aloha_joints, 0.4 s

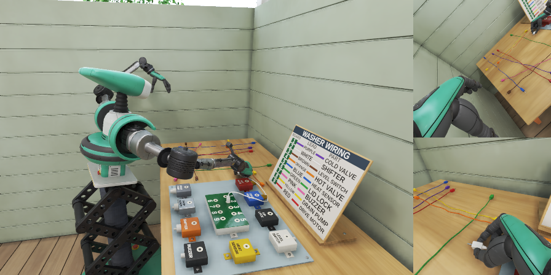R joints 87 79 -96 99 108 -23 25, 564 -298 15, 9 63 -77, 99 -13 1, 3, tips 15 32 124, 17 56 126, 7 44 66, -10 41 59, -21 40 53. L joints 18 108 29 93 125 -88 -14, 414 388 380, 0 0 -100, -85 52 0, 96, tips 15 12 123, 21 -106 124, 4 -106 125, -13 -107 122, -28 -104 102. Torso joints 209. Base. Camera -182 -1181 594, 50 81 -32, 85 -53 0
[0.309, 1.891, 0.500, 1.625, 2.175, -1.539, -0.250, 1.00, 0.015, 0.012, 0.123, 0.021, -0.106, 0.124, 0.004, -0.106, 0.125, -0.013, -0.107, 0.122, -0.028, -0.104, 0.102, 1.524, 1.383, -1.668, 1.733, 1.885, -0.401, 0.436, 0.04, 0.015, 0.032, 0.124, 0.017, 0.056, 0.126, 0.007, 0.044, 0.066, -0.010, 0.041, 0.059, -0.021, 0.040, 0.053, 0.209, 0.000, 0.000, 0.000]

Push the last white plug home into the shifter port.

[0.309, 1.891, 0.500, 1.625, 2.176, -1.538, -0.249, 1.00, 0.015, 0.012, 0.123, 0.021, -0.106, 0.124, 0.004, -0.106, 0.125, -0.013, -0.107, 0.122, -0.028, -0.104, 0.102, 1.559, 1.396, -1.584, 1.697, 2.033, -0.612, 0.194, 0.00, 0.016, 0.041, 0.122, 0.018, 0.046, 0.123, 0.007, 0.045, 0.064, -0.010, 0.041, 0.058, -0.021, 0.040, 0.052, 0.209, 0.000, 0.000, 0.000]
